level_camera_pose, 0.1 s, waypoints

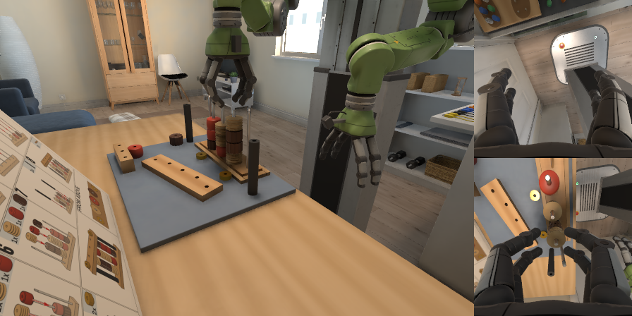R -20 128 591, 0 100 0, 90 0 44, 36, tips 18 -26 146, 18 26 146, -18 26 146, -18 -27 146. L 274 287 556, 0 100 0, -28 0 96, 126, tips 18 74 147, 18 -74 147, -18 -74 147, -18 74 147. Base. Camera 1095, 0 43 90, 100 0 0
R495532398500600500590500544036t500500500i500500500m500500500r500500500 L569572389500600500472500596126t500500500i500500500m500500500r500500500 B500500500

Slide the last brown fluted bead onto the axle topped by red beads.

R474530416500600499539501592044t500497501i500505501m500505500r500496500 L568572389500600500470500595126 B501500500
